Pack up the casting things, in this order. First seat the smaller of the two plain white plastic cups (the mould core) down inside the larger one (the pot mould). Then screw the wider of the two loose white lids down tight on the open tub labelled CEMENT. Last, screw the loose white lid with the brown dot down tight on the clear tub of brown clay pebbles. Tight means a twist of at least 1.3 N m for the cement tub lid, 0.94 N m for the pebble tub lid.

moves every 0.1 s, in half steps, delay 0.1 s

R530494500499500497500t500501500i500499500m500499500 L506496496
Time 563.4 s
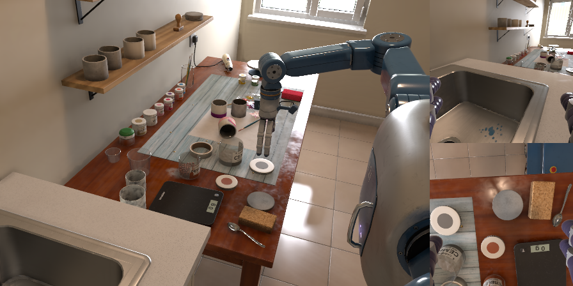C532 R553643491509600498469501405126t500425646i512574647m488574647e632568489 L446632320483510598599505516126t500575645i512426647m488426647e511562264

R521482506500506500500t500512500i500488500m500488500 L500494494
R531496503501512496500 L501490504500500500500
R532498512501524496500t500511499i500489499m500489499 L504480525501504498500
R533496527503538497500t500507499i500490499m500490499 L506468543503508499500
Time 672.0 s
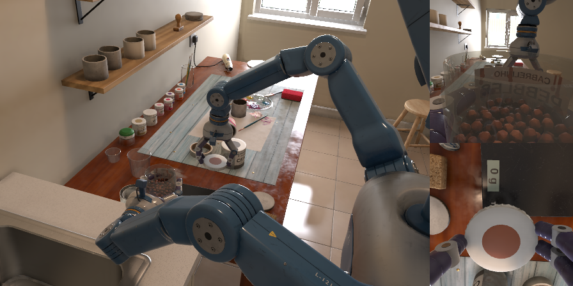C532 R511663491498600501402498518073t500454646i512543646m488544647e582563462 L478646440531500595595500469034t500540644i512490645m488488646e519594351

R465414445499496502500
R465414445499496502500
R463412444499496502500
R464414442497496501500
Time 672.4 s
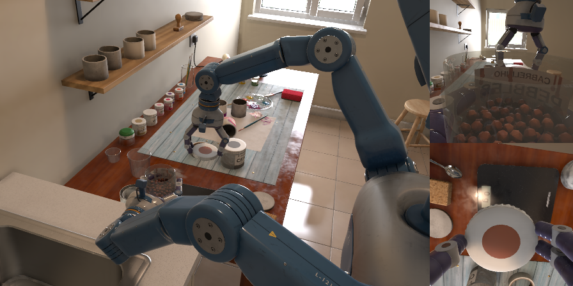C532 R502644479497600502401496514073t500454646i512543646m488544647e579554449 L478646440531500595595500469034t500540644i512490645m488488646e519594351

R462414441497496503500
R463422438499496504500
R466432430499496502500
R467452422499496502500
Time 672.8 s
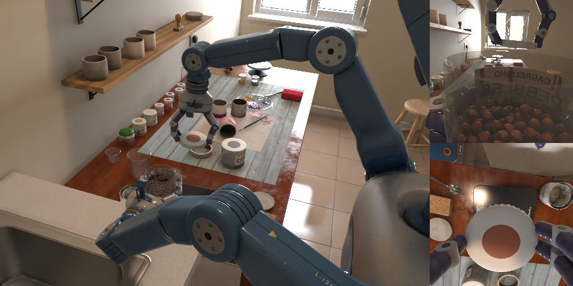C532 R493627467495600501401495511073t500454646i512543646m488544647e575550436 L478646440531500595595500469034t500540644i512490645m488488646e519594351

R466470413
R469488404499498502500
R471498398499496502500
R475508406
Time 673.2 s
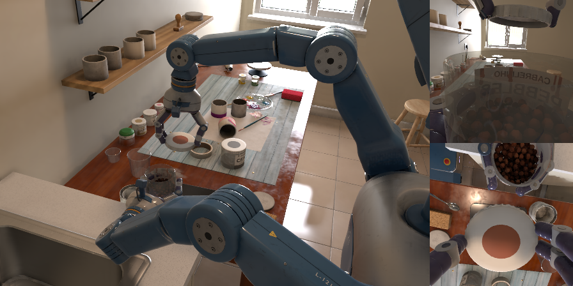C532 R486620450495600501401494509073t500454646i512543646m488544647e570549423 L478646440531500595595500469034t500540644i512490645m488488646e519594351

R480514420
R485518441497498501500
R491518461
R496516475
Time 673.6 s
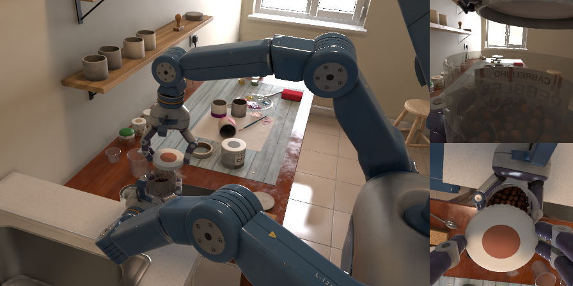C532 R480623433494600502400494507073t500454646i512543646m488544647e566551411 L478646440531500595595500469034t500540644i512490645m488488646e519594351

R501510485
hold
R505500498499500502500
hold
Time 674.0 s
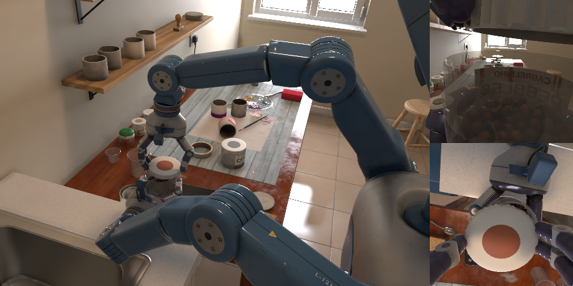C532 R479625430494600501400494507073t500454646i512543646m488544647e565552409 L478646440531500595595500469034t500540644i512490645m488488646e519594351

hold
hold
hold
hold
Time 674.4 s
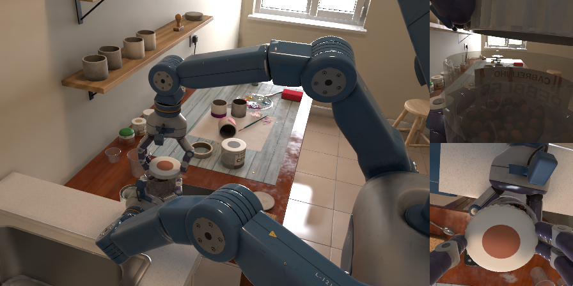C532 R479626430493600501400493507073t500454646i512543646m488544647e565552409 L478646440531500595595500469034t500540644i512490645m488488646e519594351

hold
R508498496
hold
hold
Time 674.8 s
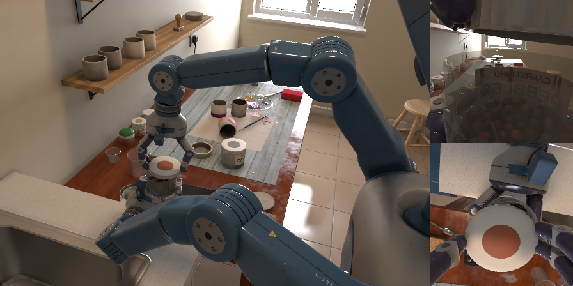C532 R479626430493600501400493507073t500454646i512543646m488544647e566552409 L478646440531500595595500469034t500540644i512490645m488488646e519594351

hold
hold
hold
hold
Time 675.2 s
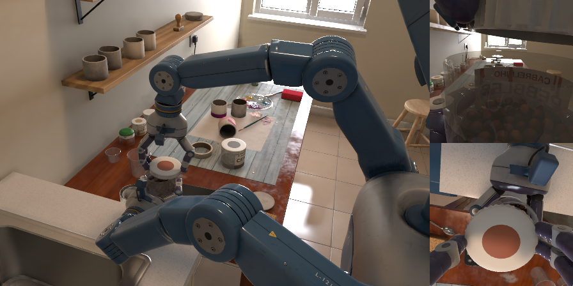C532 R479626430493600501400493507073t500454646i512543646m488544647e566551408 L478646440531500595595500469034t500540644i512490645m488488646e519594351

hold
hold
hold
hold
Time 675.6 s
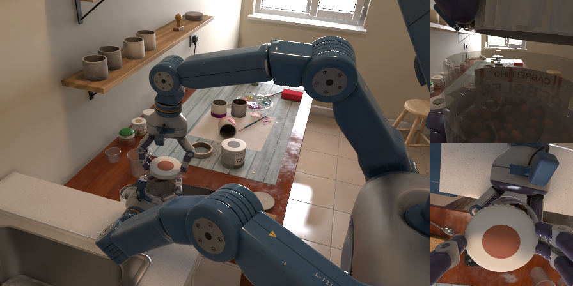C532 R479626430493600501400493507073t500454646i512543646m488544647e566551408 L478646440531500595595500469034t500540644i512490645m488488646e519594351

hold
hold
hold
hold
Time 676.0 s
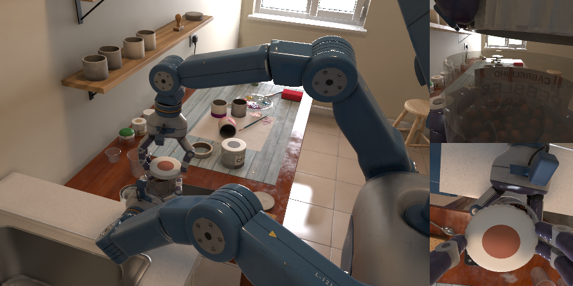C532 R479626430493600501400493507073t500454646i512543646m488544647e566551408 L478646440531500595595500469034t500540644i512490645m488488646e519594351

hold
R496506499
R490514498
R492514499
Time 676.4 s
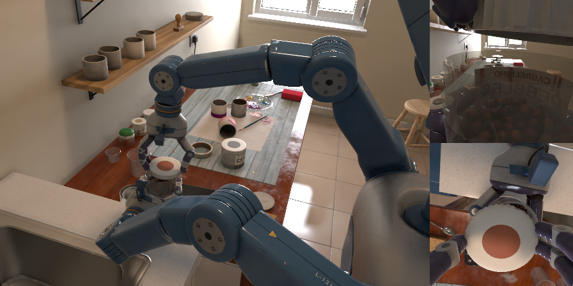C532 R479626430493600501400493507073t500454646i512543646m488544647e565552409 L478646440531500595595500469034t500540644i512490645m488488646e519594351

R496510499500498500500
R499504497500494500500
R499500497500486500500
R496498499500478500500
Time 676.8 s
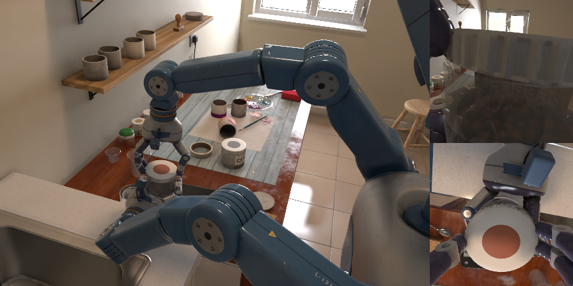C532 R477629430494600501400494506073t500454646i512543646m488544647e563554409 L478646440531500595595500469034t500540644i512490645m488488646e519594351

R497500497498470499500
R501500498499466497500
R503498497501466496500
R503498497502466494500
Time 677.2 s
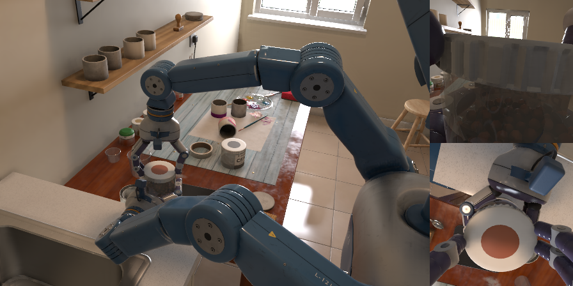C532 R475629430495600499401495486073t500453646i512542646m488543647e561555411 L477646440531500595595500469034t500540644i512490645m488488646e518594351

R506500496502466494500
R505502498502468494500
R507500498501470496500
R507500498501474496500
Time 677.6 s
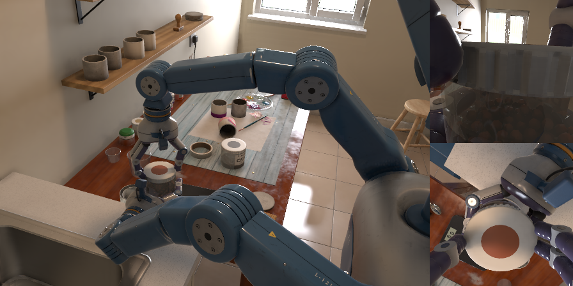C532 R475629430500600500407499464073t500453646i512542646m488543647e559557411 L478646440531500595595500469034t500540644i512490645m488488646e518594351

R509500499501480498500
R507500498500488500500
hold
hold
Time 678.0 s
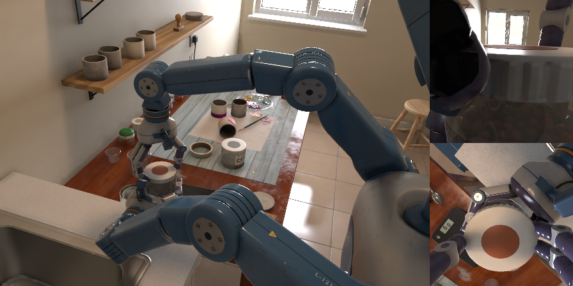C532 R476630430501600500413501450073t500453646i512542646m488543647e558558411 L478646440531500595595500469034t500540644i512490645m488488646e519594351

hold
hold
hold
hold
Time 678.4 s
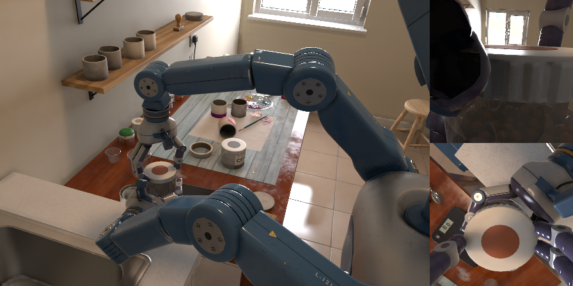C532 R476630430501600500413501450073t500453646i512542646m488543647e558558411 L478646440531500595595500469034t500540644i512490645m488488646e519594351

hold
hold
hold
hold
